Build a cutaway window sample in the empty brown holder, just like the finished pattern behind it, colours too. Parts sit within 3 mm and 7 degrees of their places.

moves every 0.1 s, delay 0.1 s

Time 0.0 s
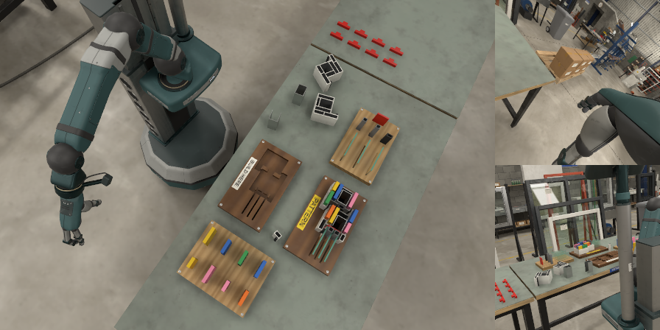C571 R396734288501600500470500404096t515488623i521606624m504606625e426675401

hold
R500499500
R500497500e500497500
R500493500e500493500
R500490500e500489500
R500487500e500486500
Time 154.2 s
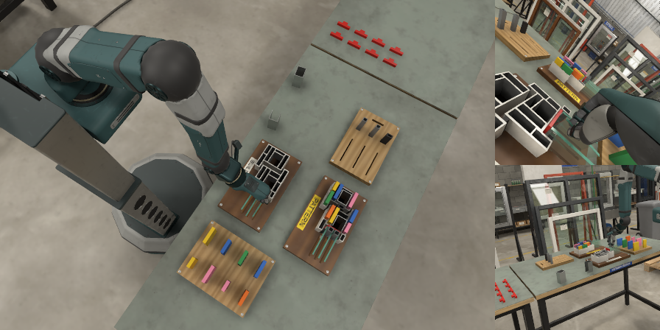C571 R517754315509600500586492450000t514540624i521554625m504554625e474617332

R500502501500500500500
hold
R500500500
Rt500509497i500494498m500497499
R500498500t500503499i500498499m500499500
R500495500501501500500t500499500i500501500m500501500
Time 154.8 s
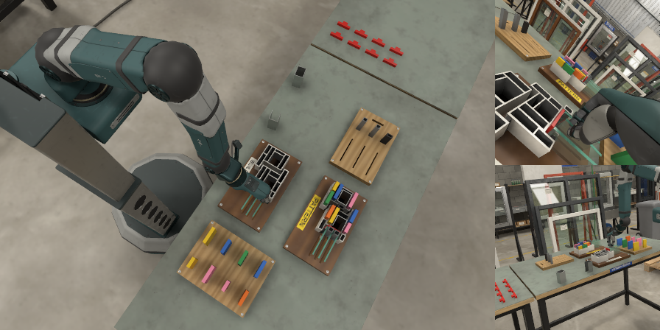C571 R518755315509600500586492450000t515540624i521554625m504554625e474618332

R500492500503502503500t500497500i500503500m500503500
R500490499505502506500t500495500i500505500m500505500
R500492499504502504500t501495500i500505500m500505500
hold
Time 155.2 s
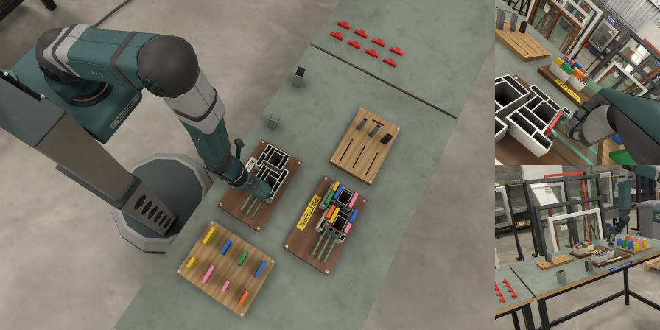C571 R517752315504600505585499448007t514536624i521558625m504558625e472613333

hold
hold
Rt500506500i500495500m500495500
hold
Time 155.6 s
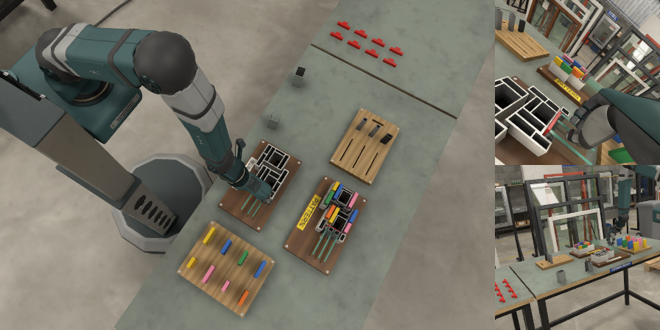C571 R517751315504600506585500447012t515533624i521561626m504560625e472613333

Ri500494500m500495500
Rt500505500i500494500m500494500
Rt500505500i500494500
R500504500t500503499i500497499m500498499
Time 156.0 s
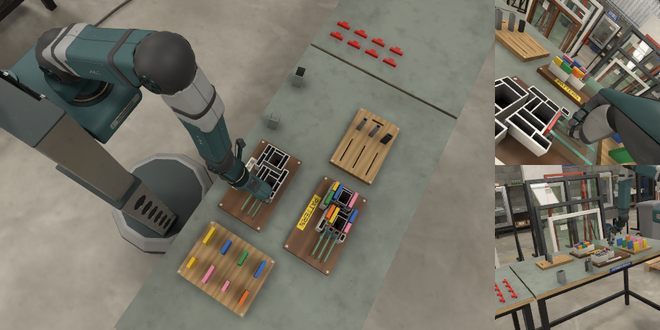C571 R517751315504600506585500447000t515540625i521554626m504553626e472613333

R500508500t501514495i499489496m501495498
R501508500t502521491i498484493m501493496
R500507500t502519493i499489495m501494498
Rt502509497i501497499m500499500
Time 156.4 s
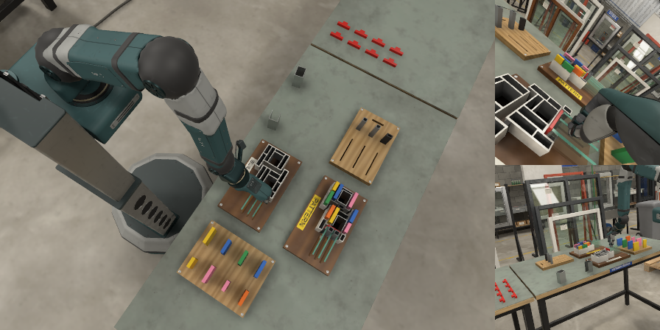C571 R518754315504600505585499447000t513541624i519548625m505548624e473616332

R498502501t502503499i503501500m499502501
Rt501503499i501499499
hold
hold
